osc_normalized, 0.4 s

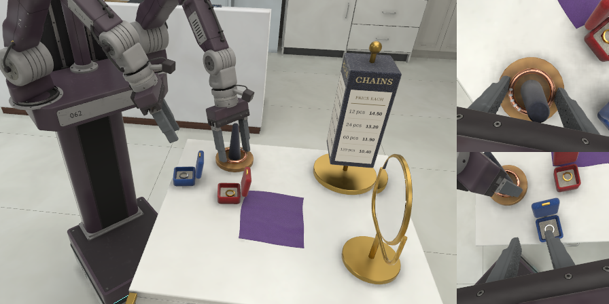R 449 40 132, 22 31 -93, 82 -57 0, 40. L 508 201 32, 28 0 -96, 0 -100 0, 74. Camera 1182 -358 660, -64 51 -58, 61 79 2

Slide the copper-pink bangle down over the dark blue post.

[0.000, 0.000, 0.000, 0.000, 0.000, 0.000, 0.27, -0.002, -0.001, -0.014, 0.000, 0.000, 0.000, -0.18]
